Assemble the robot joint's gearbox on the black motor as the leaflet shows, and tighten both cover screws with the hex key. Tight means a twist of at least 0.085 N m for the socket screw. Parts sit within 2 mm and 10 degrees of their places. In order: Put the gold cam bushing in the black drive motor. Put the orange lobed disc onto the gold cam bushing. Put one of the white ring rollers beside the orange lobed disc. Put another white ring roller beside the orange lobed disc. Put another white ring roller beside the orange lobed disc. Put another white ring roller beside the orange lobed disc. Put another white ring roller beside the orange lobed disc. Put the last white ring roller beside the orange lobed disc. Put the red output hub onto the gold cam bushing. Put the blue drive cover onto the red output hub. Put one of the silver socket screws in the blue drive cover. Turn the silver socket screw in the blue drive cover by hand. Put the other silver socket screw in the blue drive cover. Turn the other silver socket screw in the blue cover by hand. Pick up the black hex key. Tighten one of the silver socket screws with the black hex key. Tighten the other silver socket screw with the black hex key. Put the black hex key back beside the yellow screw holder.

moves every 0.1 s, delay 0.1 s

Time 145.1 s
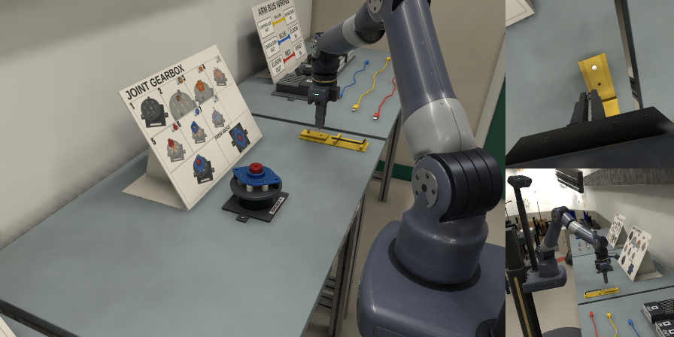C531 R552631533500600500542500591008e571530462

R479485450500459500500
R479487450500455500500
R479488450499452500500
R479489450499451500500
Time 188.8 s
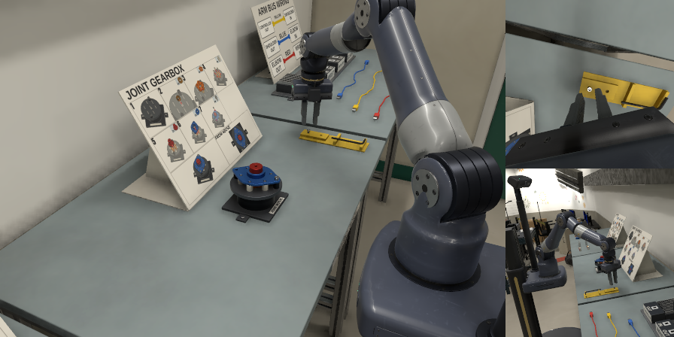C531 R546635544500600500600500506022e568540471

R500500499
R500499499
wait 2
R500499498
R500498498
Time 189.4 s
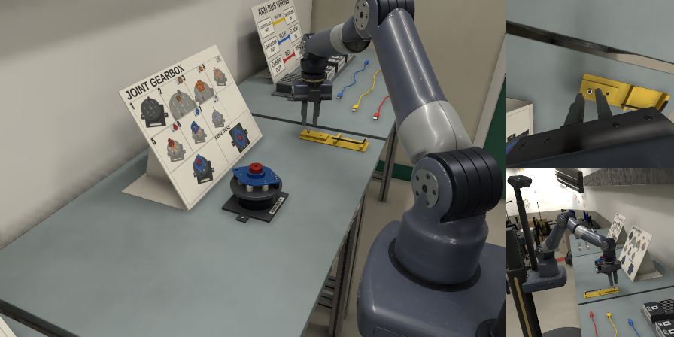C531 R546636545500600500600500507022e568541471

hold
hold
R500500499
R500504500
R501509500
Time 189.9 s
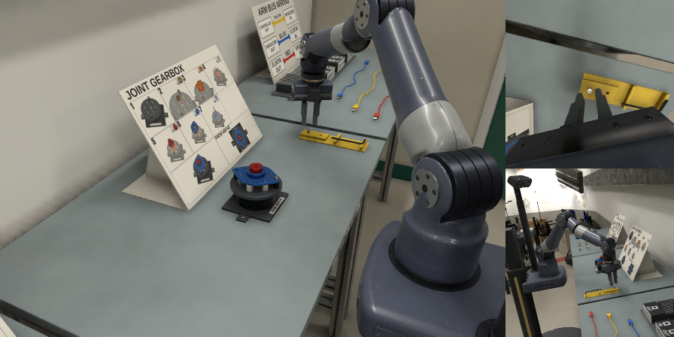C531 R546635544500600500600500507022e568540471

R501511500
R501511500
R500510500
R500507500
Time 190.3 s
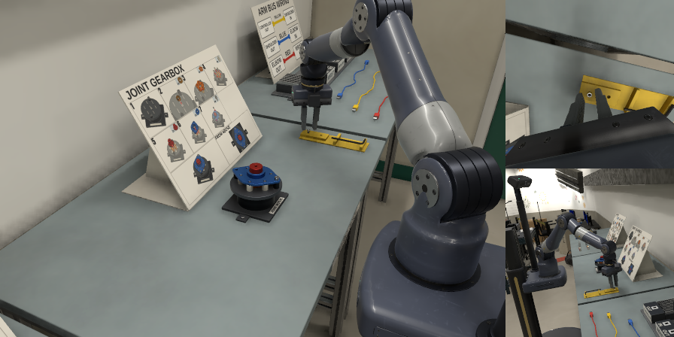C531 R546640545500600500600500507022e567542472

R500503500
hold
hold
hold
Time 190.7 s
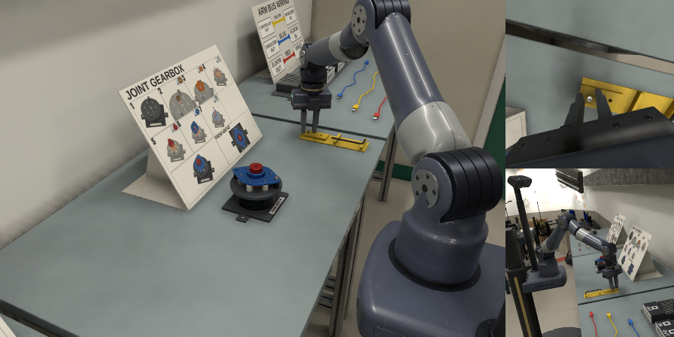C531 R546642545500600500600500507022e567543473

R500499499500500500478
hold
hold
hold
hold
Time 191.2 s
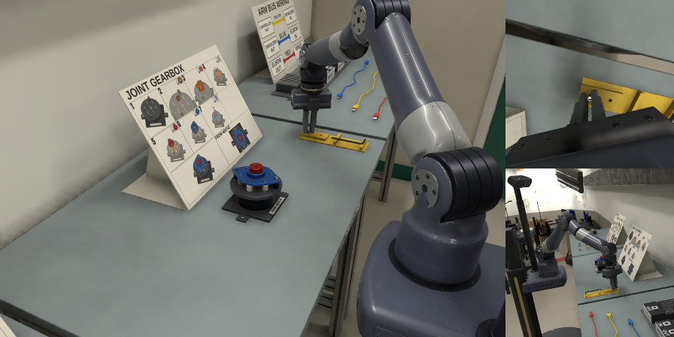C531 R546642545500600500600500507009e567543473

hold
R501495499
R501487499
R498481495500496500500
R493479488500488499500
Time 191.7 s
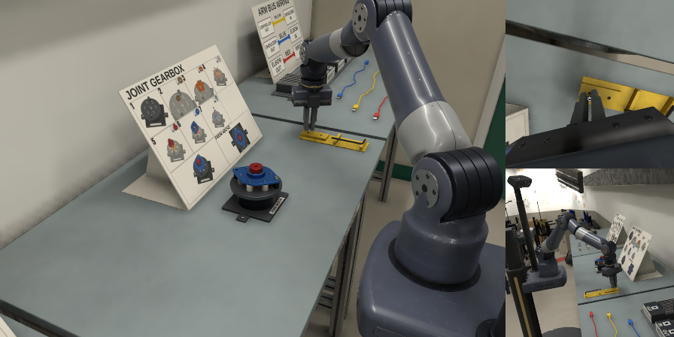C531 R546639545500600500600500508008e567542472

R486479477500477499500
R480479465500466500500
R475481458500457500500
R473484456500450500500
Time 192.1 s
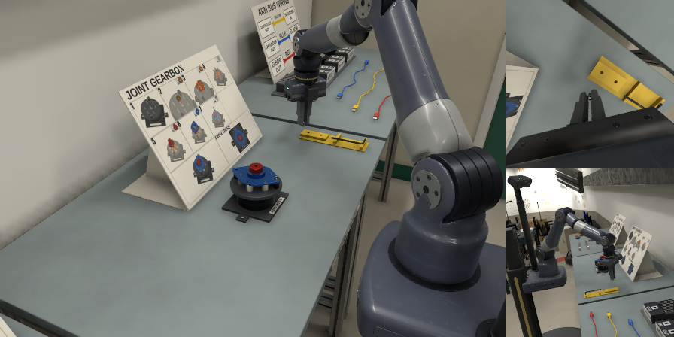C531 R539630533500600500588500547008e565534464

R474487457499447500500
R476489459499447499500
R477491461499447499500
R478492463499447500500
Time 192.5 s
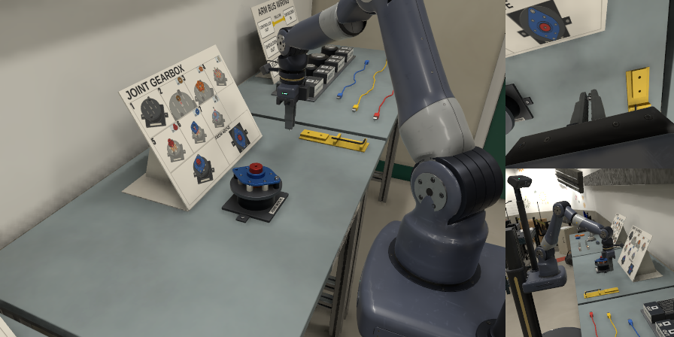C531 R528625515501600500528499596008e562524452

R478492463500446500500
R478493463500447500500
R477493462499447500500
R477494463499447500500
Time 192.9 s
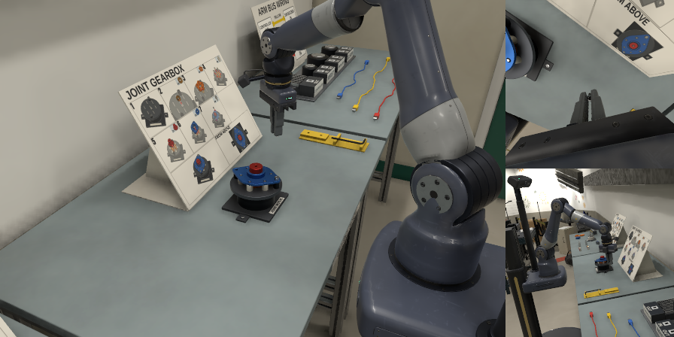C531 R517622499501600501450500586008e559519441

R477495461500447500500
R476495459500446500500
R474495458499448500500
R473497456499450500500
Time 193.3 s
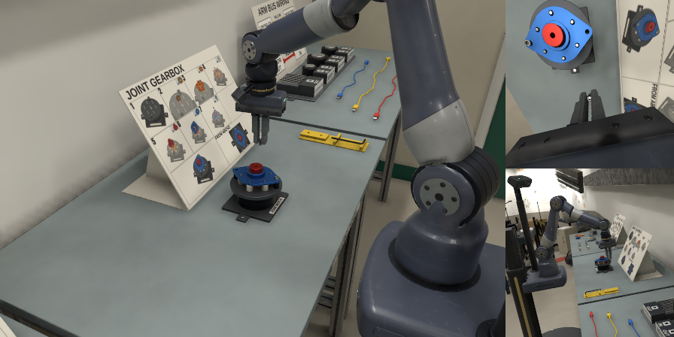C531 R506619482501600501403500523008e557516432

R474499457500455500500
R478501463500466500500
R484504472499476500500
R490506482499486500500
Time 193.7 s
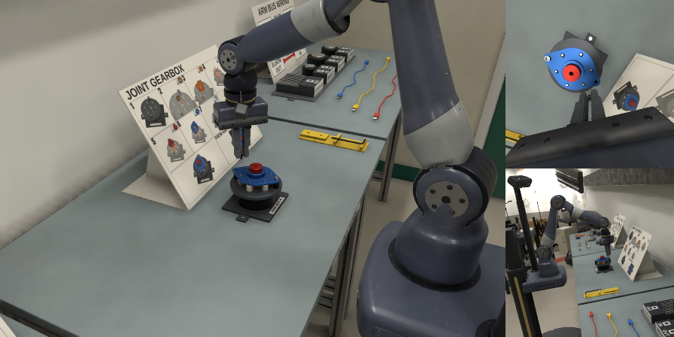C531 R495619465501600501407501464008e554514425

R495505491500493501500
hold
hold
hold
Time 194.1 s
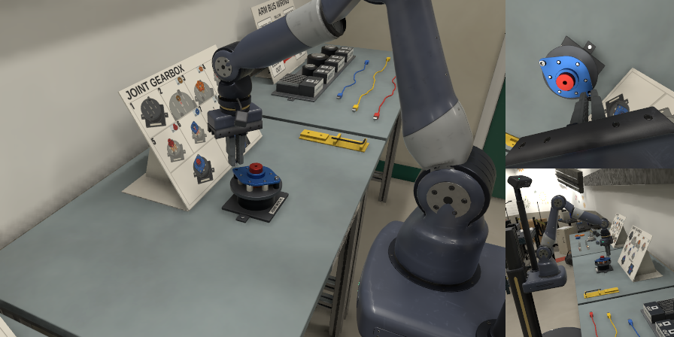C531 R493621462500600501411500454008e552515424

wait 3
R501500500
R501500501
R501500501
hold
hold
R501501500
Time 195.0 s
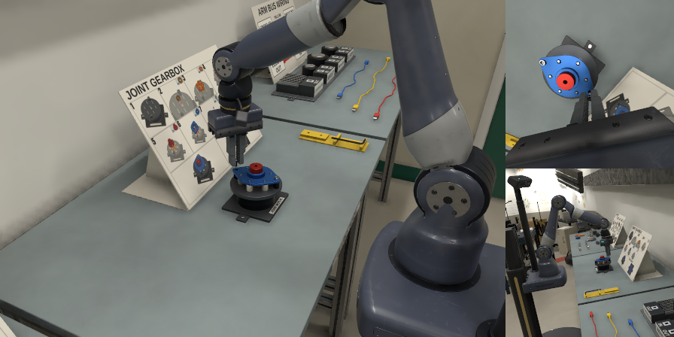C531 R493621462500600501411500455008e552515424

R501502500
R501503500
R501504500
R500504500
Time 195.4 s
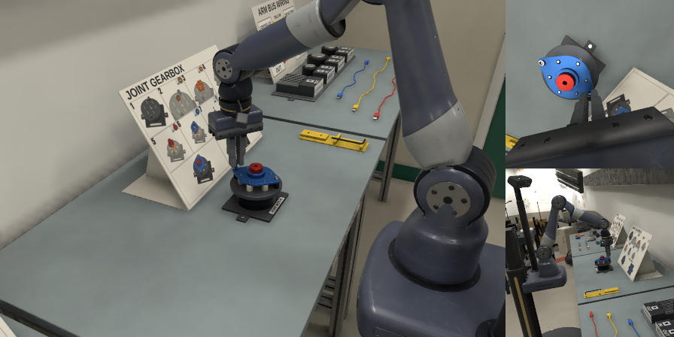C531 R493623462500600500411500455008e552515424

R500503501
R501503500
R501503500
R501503500
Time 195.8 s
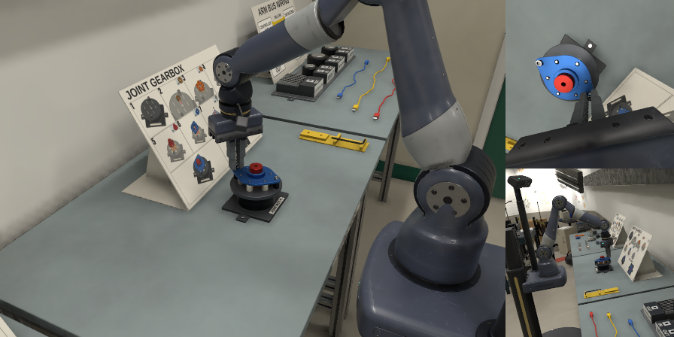C531 R493624462500600501411500455008e551516425

hold
hold
hold
R500499500500523500500
R500499500500547500500
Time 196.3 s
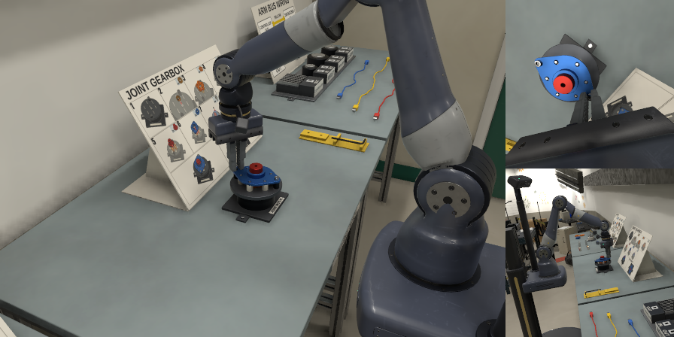C531 R493625462500600501411500455008e551516425

R500500500500555500500
R501500500500556501500
R501499500500556501500
R501499500500556501500
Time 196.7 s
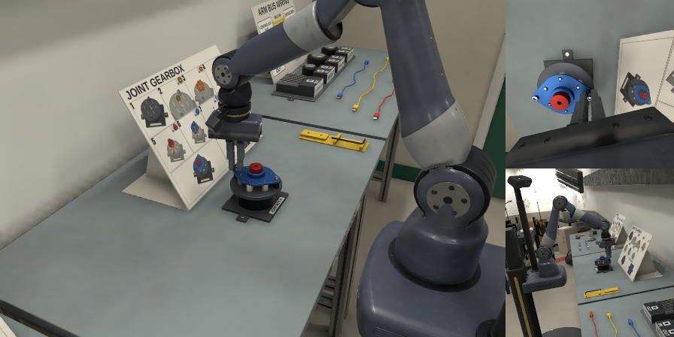C531 R493625462500600501408500540008e551516425

R501500500500557500500
R501500500499557500500
R501500500499557500500
R501500500500557500500
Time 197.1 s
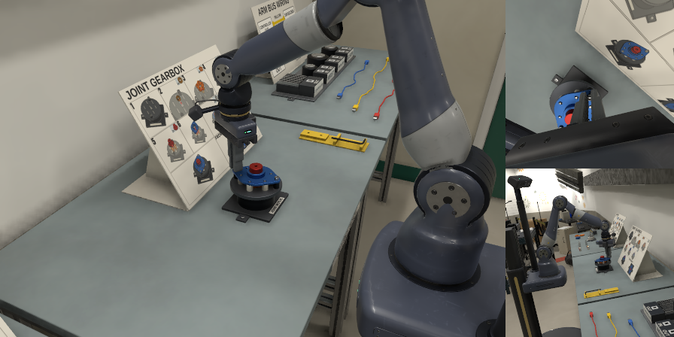C531 R493625462500600500470500595008e550516425

R502500499500556500500
R502499499500556501500
R502499499500556501500
R502499498500556500500
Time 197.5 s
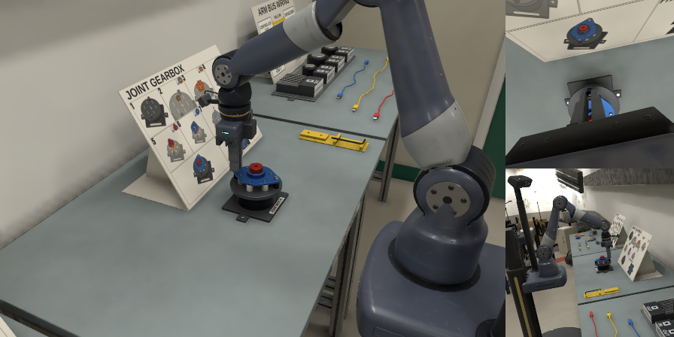C531 R493625462500600500543500590008e550516425

R502499498499556500500
R501499498499556501500
R501499498499556501500
R501499498500556500500
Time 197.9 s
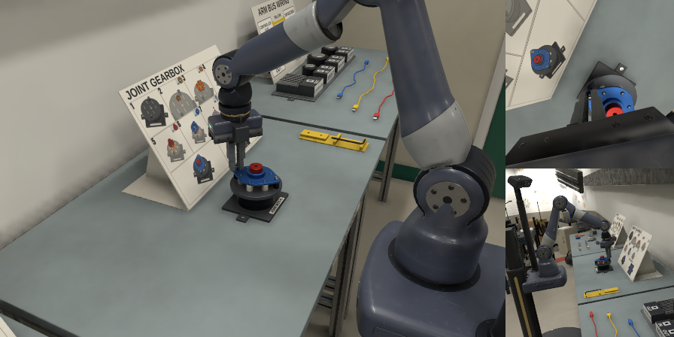C531 R493625463500600501599500517008e550516425

R501499498500557500500
R500499498499556501500
R500499498499557501500
R500499498500557501500
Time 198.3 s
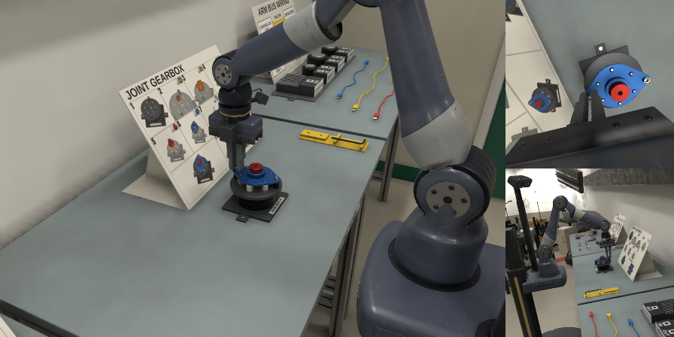C531 R494625463501600500577499436008e550516425

R500499498500557501500
R500499498500557501500
R500499498500556501500
R499499499500552501500
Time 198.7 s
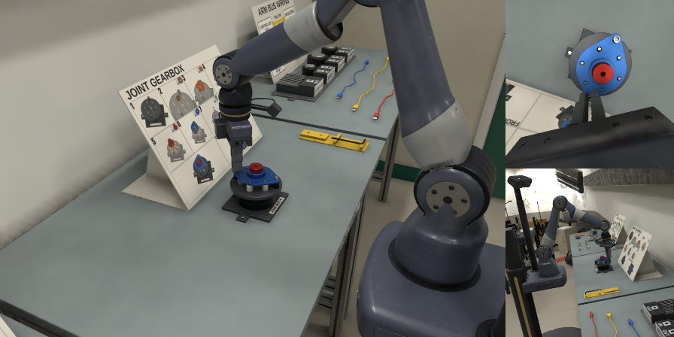C531 R494625462501600500502500400008e550516425

R499499499500532501500
R499499499500511501500
hold
R499499499500500500500
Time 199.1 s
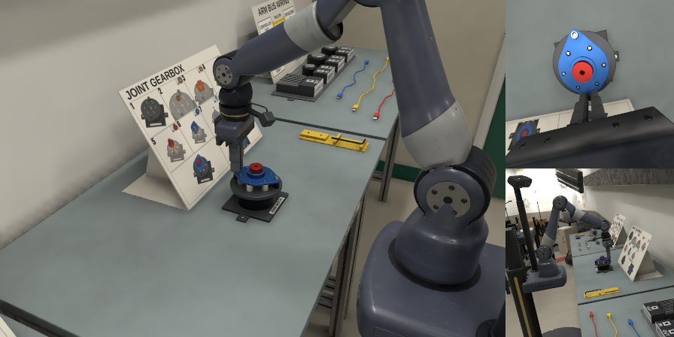C531 R494625462501600500463500407008e550516425

hold
hold
R501500500500500500500
hold
hold
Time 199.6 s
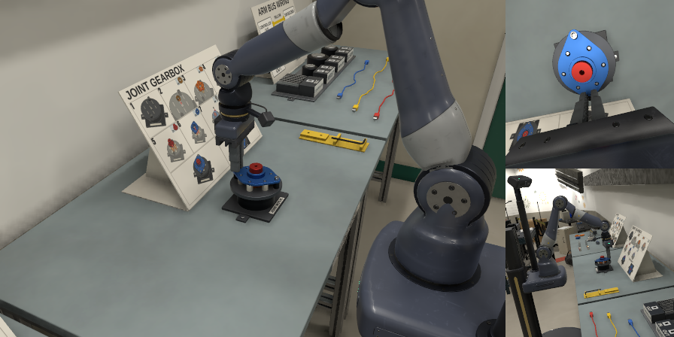C531 R494625462501600500462500407008e550516425

hold
R500499499500497500510
R499499499500493501506
R499499500500475501500
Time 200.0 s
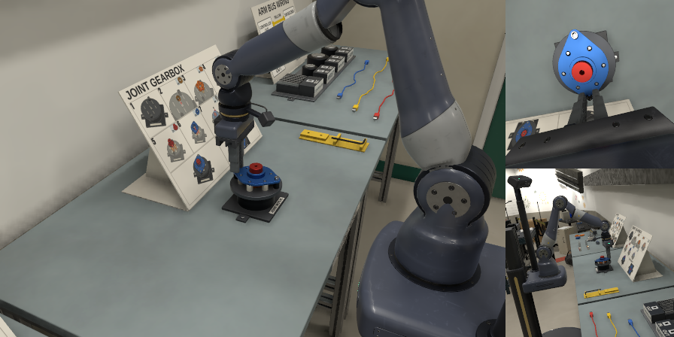C531 R493625462501600500465500406018e550516425

R501499500500455500500
R501499500500446500500
R501499500500444500500
R501500500500444500500
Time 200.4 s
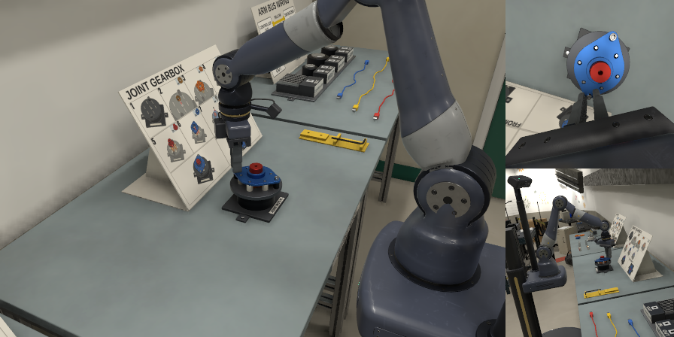C531 R493625462500600500540500408014e551516425

R501500500500444500500
R500499500500444499500
R500499500500445499500
R501499500500444500500
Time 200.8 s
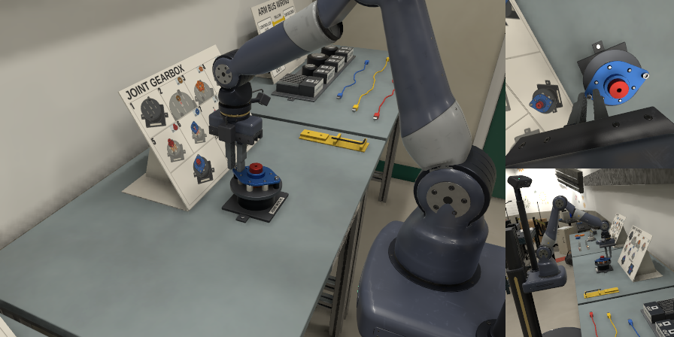C531 R493625462501600500595500469014e550516425

R501499500500445500500
R501499500500445500500
R501500500500445500500
R501499500500445499500
